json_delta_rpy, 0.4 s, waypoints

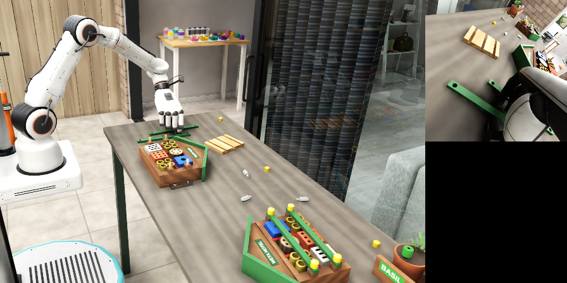R 619 94 -2, 0 0 -100, 3 -100 0, 13, tips 24 42 155, 25 90 156, 9 62 105, -14 57 94, -30 56 85. Base. Camera 46 -1358 720, 42 79 -44, 89 -45 4

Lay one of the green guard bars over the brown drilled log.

{"arm": {"position": {"x": 0.1, "y": 0.0, "z": -0.7}, "rotation": {"roll": 0.1, "pitch": -0.1, "yaw": 0.5}, "grip": 0.04, "thumb": {"thumb_x": 0.0, "thumb_y": 5.0, "thumb_z": 0.0}, "index": {"index_x": 0.0, "index_y": -5.0, "index_z": 0.0}, "middle": {"middle_x": -0.2, "middle_y": -0.2, "middle_z": -0.4}, "ring": {"ring_x": 0.5, "ring_y": 0.1, "ring_z": -0.2}, "little": {"little_x": -0.2, "little_y": 0.1, "little_z": 0.4}}, "base": {"forward": 0.0, "left": 0.3, "turn_left": 0.0}}
